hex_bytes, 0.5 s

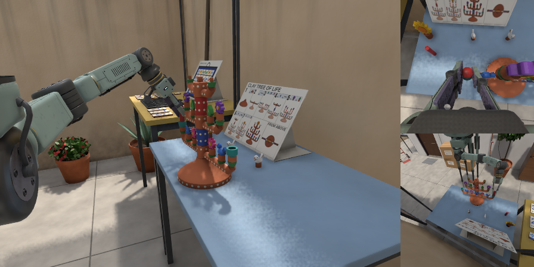R -86 204 990, 51 83 24, 43 0 -90, 19. Base. Camera 408, -1 29 96, 100 5 0

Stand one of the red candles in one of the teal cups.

80080080081281280CB3B800800800
